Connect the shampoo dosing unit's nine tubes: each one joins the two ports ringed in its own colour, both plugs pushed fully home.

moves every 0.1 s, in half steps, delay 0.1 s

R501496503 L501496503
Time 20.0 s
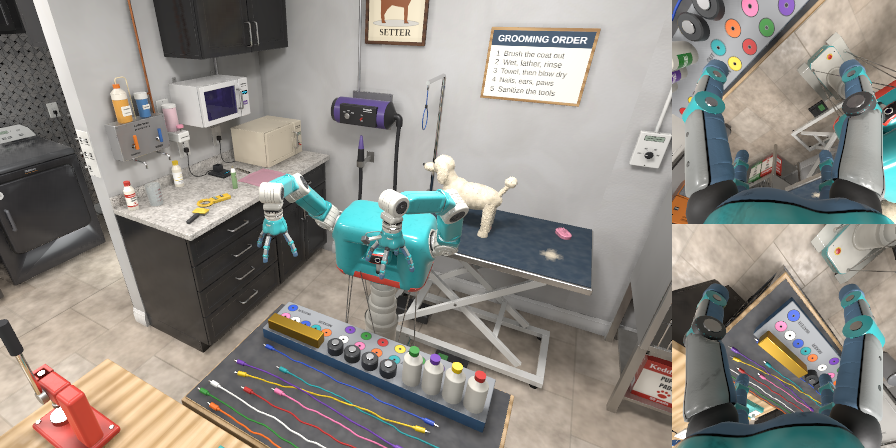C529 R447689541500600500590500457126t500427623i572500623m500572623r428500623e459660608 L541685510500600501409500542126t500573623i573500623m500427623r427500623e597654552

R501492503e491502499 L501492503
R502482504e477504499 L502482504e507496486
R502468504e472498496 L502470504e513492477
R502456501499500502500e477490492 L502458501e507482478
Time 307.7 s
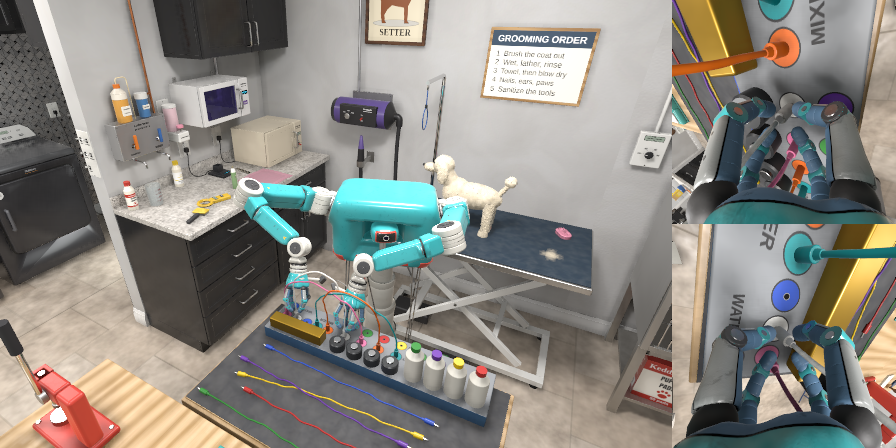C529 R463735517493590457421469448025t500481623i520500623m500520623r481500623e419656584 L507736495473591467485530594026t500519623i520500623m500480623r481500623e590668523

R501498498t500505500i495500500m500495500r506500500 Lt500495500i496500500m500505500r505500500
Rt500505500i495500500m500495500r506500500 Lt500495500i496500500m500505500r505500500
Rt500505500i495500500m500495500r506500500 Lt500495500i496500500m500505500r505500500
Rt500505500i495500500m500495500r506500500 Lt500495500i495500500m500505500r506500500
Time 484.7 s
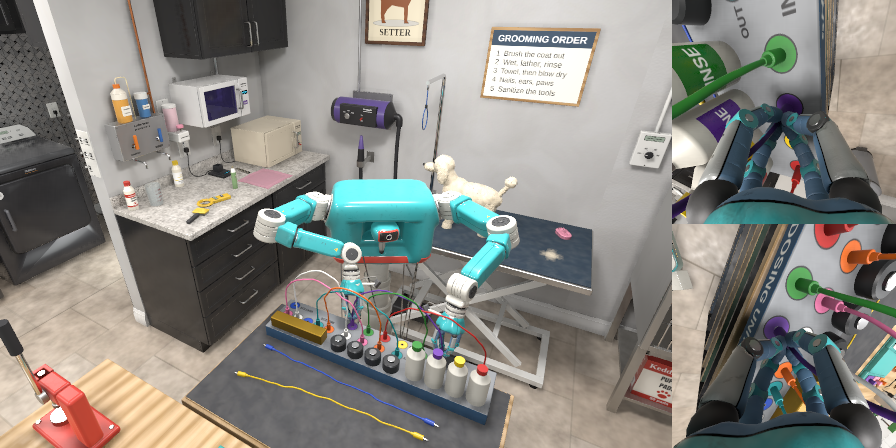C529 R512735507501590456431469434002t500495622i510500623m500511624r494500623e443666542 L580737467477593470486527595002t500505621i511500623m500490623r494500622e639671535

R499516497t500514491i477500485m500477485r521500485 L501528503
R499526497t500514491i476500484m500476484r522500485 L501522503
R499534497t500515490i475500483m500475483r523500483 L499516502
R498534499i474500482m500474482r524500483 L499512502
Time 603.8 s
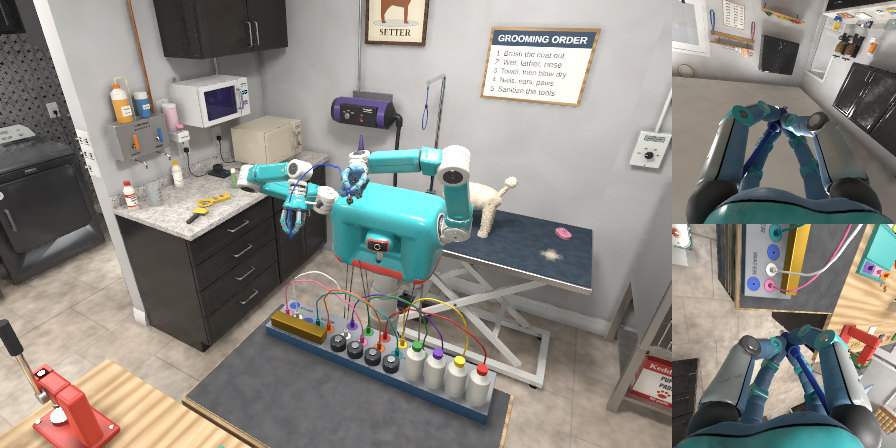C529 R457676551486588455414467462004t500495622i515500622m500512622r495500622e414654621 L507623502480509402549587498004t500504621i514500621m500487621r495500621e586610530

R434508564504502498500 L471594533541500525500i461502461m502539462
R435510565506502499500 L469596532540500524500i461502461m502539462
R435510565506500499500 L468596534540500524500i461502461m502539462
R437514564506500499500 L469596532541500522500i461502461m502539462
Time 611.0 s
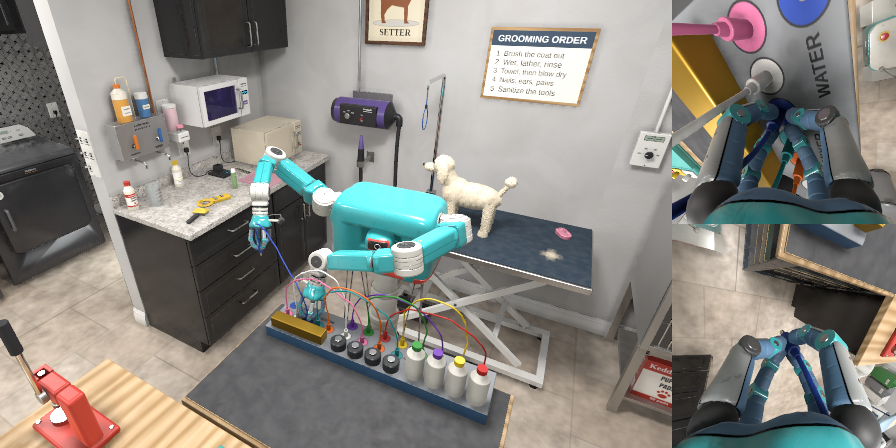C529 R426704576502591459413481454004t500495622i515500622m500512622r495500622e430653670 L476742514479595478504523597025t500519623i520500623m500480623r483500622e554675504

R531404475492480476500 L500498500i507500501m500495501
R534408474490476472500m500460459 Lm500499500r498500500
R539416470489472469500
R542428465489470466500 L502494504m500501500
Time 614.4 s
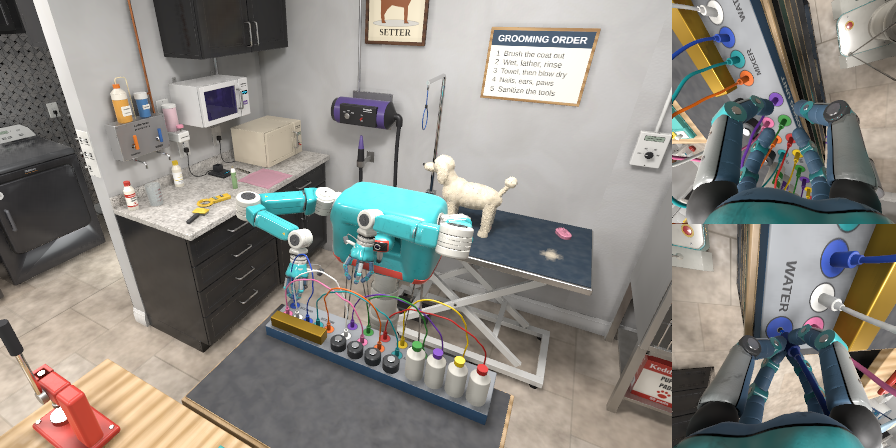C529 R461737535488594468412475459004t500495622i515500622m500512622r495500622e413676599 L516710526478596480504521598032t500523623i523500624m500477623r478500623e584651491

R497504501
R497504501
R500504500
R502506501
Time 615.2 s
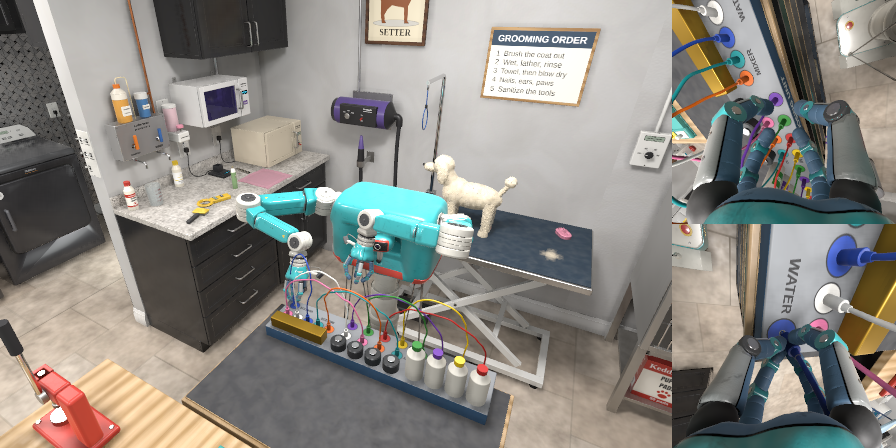C529 R460738535488594468412475459004t500495621i515500622m500512622r495500622e413677599 L517710527478595480504521598032t500523623i523500624m500477623r478500623e584651491

R502520501
R502526501503500499500
R500528500e502512494
R499530502499500497500m500460459e499512502
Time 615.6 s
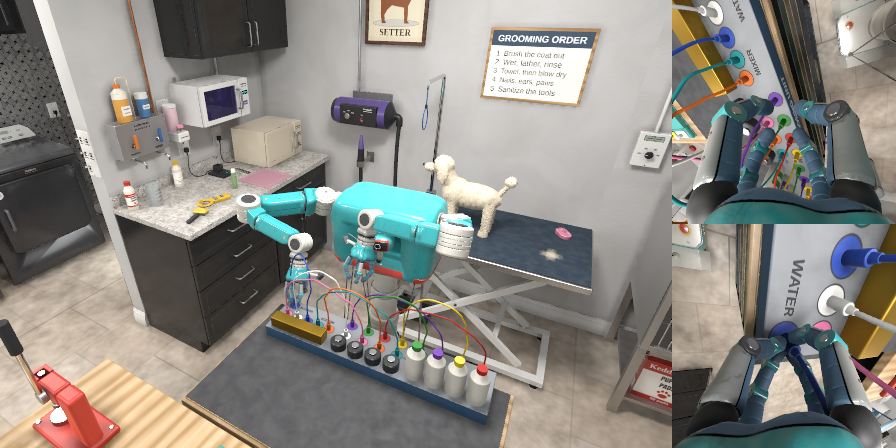C529 R461741535488594467412475459004t500495621i515500622m500512621r495500621e413678599 L517710527478595480504521598032t500523623i523500624m500477623r478500623e584651491

R499530502
R499522502505500496500
R500522500509500497500
R500522500509500501500
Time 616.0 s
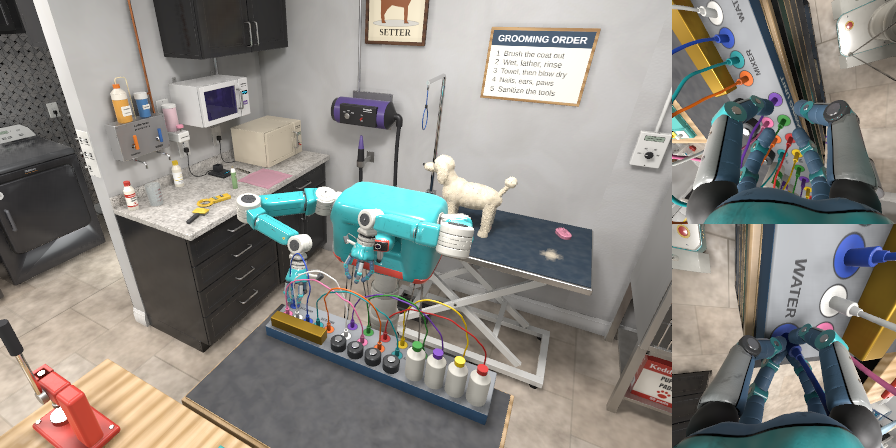C529 R460741535489594468412476459003t500495621i515500622m500512621r496500621e413678599 L517710527478595480504521598032t500523623i523500624m500477623r478500623e584651491

R502520501504500505500
R502512501
R501504503502500497500
R501500503
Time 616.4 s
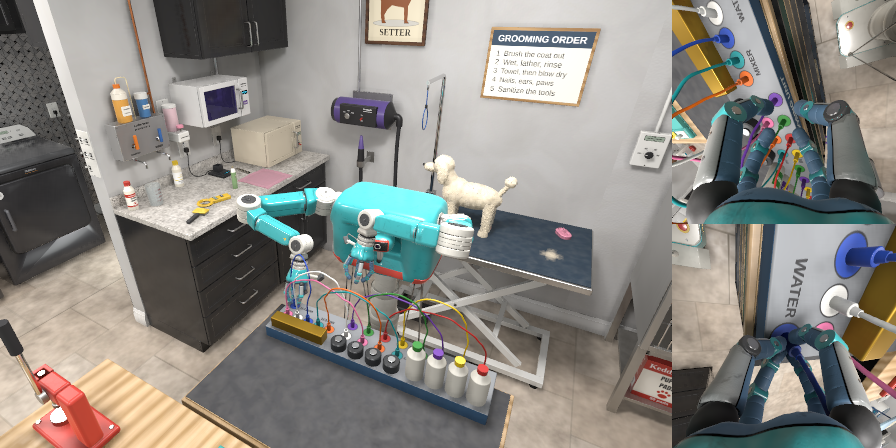C529 R461741535488594468412475459003t500495621i515500622m500512621r496500621e413678599 L517710527478596480504521598032t500523623i523500624m500477623r478500623e584651491

R501498503i458500459
hold
hold
R499498502
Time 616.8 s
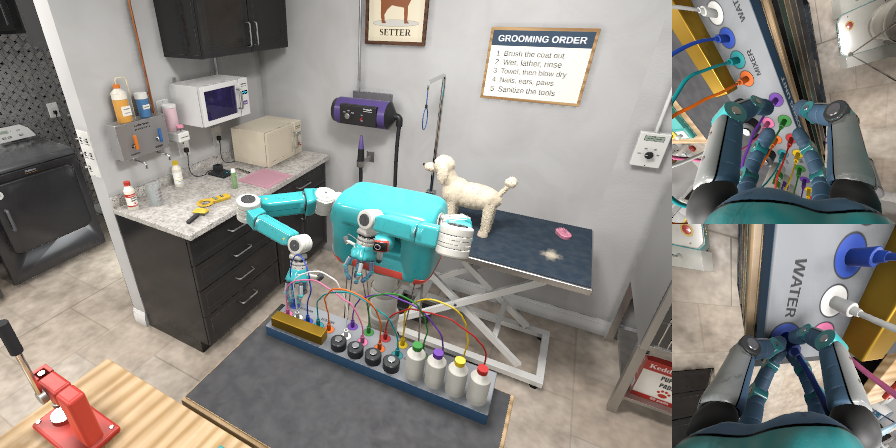C529 R461741535489594469412476459004t500495621i515500622m500512621r496500621e413678599 L517710526478596480504521598032t500523623i523500624m500477623r478500623e584651491

hold
hold
Rt500520485i470500479m500471479r527500476
R500496500t500504498i494500498m500494498r506500497
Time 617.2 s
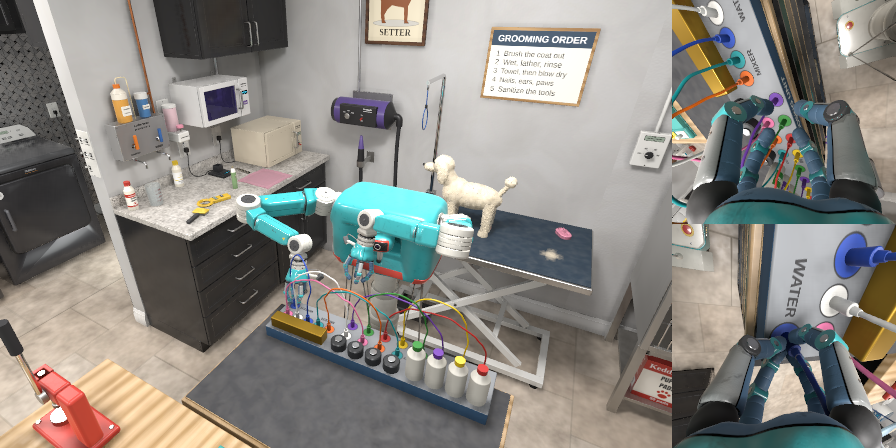C529 R461741535489594469412476459004t500495621i515500622m500512622r496500621e413678599 L517710526478595480504521598032t500523623i523500624m500477623r478500623e584651491

Rt500499500i501500500m500501500r499500500
Rt500498500i502500500m500502500r498500500
R502498501t500497499i503500500m500502499r498500499
Rt500493499i505500499m500505499r492500499
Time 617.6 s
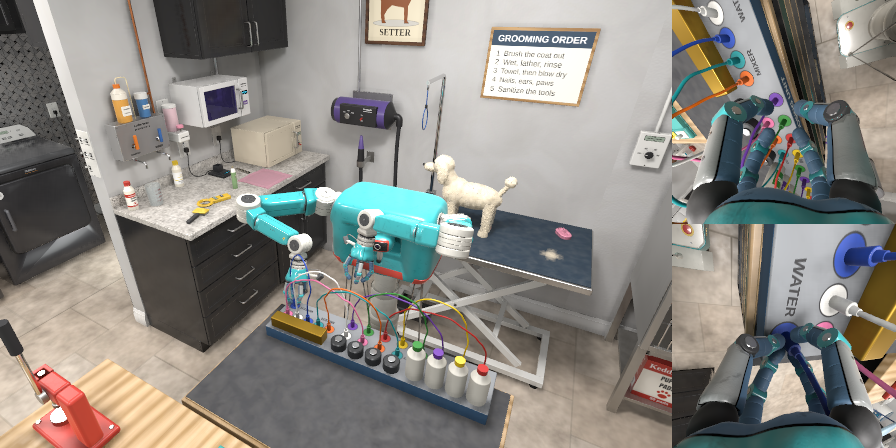C529 R460741535489594469412476459011t500491622i519500623m500515623r492500622e413678599 L517710527478596480504521598032t500523623i523500624m500477623r478500623e584651491

Rt500484501i515500500m500516500r482500501
Rt500483501m500518500r481500501
Rt500487501i509500501m500511501
R501496503i501500501m500503501r492500501
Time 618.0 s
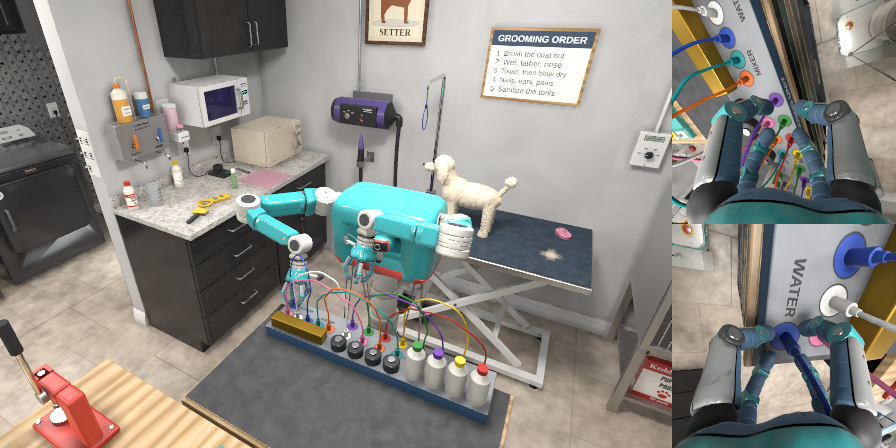C529 R461741535489594469412476459042t500475623i531500623m500530622r476500623e413678599 L517710527478596480504521598032t500523623i523500624m500477623r478500623e584651491

R503486507t500497500i497500500
R503472514i497500500r498500500
R507456526
R507446540503500499500r499500500
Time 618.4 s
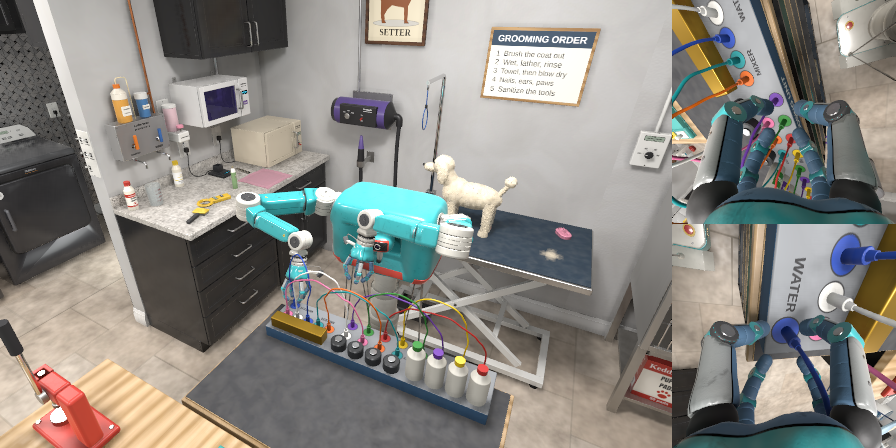C529 R461736538489594469412476459044t500472623i529500623m500529623r472500623e413675601 L516710526478596480504521598032t500523623i523500624m500477623r478500623e584651491

R490450558507500497500
R470462574509500497500
R457478580511500498500
R452488574512500496500
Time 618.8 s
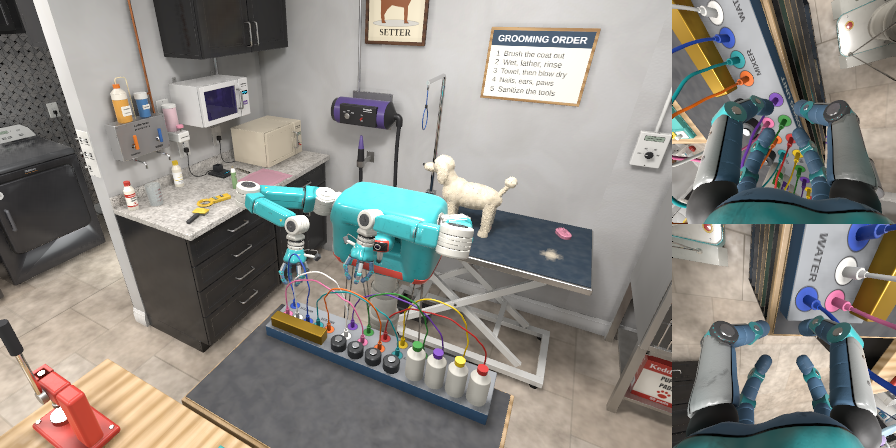C529 R456727552490596474412480458044t500472623i529500623m500529623r471500623e411668617 L516710527478596480504521598032t500523623i523500624m500477623r478500623e584651491

R453492565511500495500
R456492555509500497500
R465494546508500498500
R471494536506500499500
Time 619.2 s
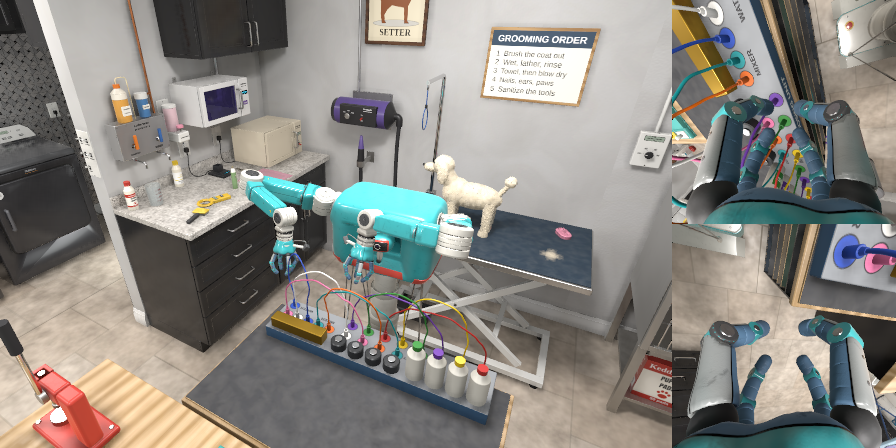C529 R446726565493598481411486457044t500472623i529500623m500529623r471500623e412664636 L516710527478596480504521598032t500523623i523500624m500477623r478500623e584651491

R480496527504500498500
R485496519503500499500
R492496512
hold
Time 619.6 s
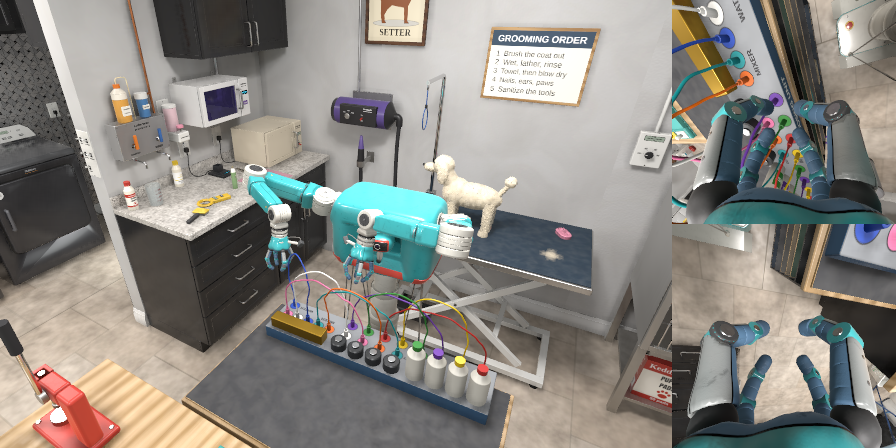C529 R443726570494598483411487456044t500472623i529500623m500529623r471500623e413663642 L516710527478596480504521598032t500523623i523500624m500477623r478500623e584651491

hold
hold
hold
hold
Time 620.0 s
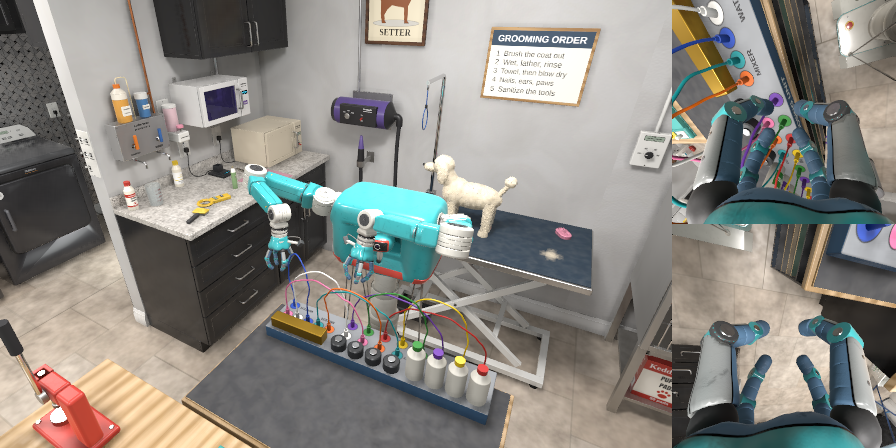C529 R443726570494598483411487456044t500472623i529500623m500529623r471500623e413663642 L516710527478596480504521598032t500523623i523500624m500477623r478500623e584651491

hold
hold
hold
hold
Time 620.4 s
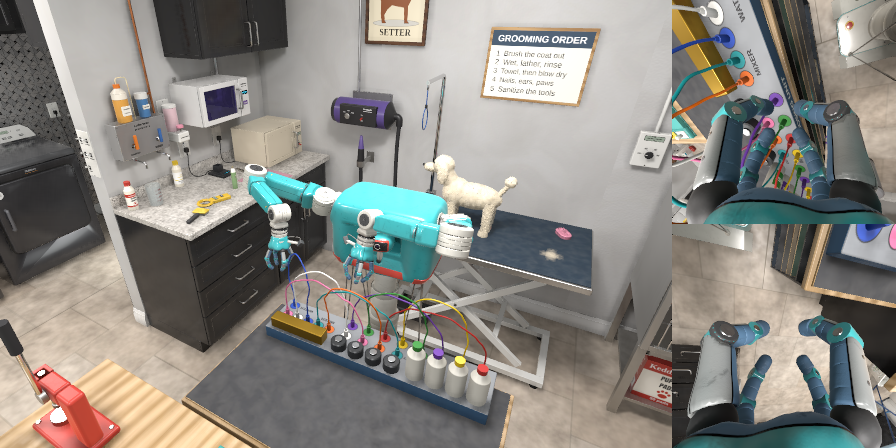C529 R443726570494598483411487456044t500472623i529500623m500529623r471500623e413663642 L516710527478596480504521598032t500523623i523500624m500477623r478500623e584651491

hold
hold
hold
hold
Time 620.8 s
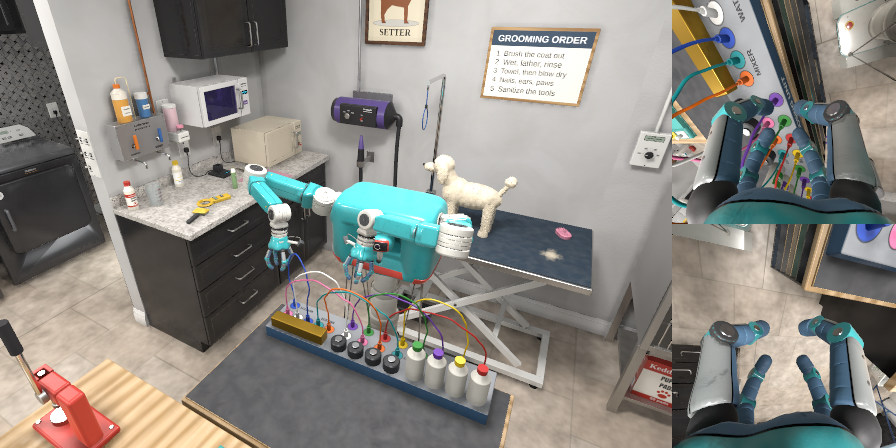C529 R443726570494598483411487456044t500472623i529500623m500529623r471500623e413663642 L516710527478596480504521598032t500523623i523500624m500477623r478500623e584651491

hold
hold
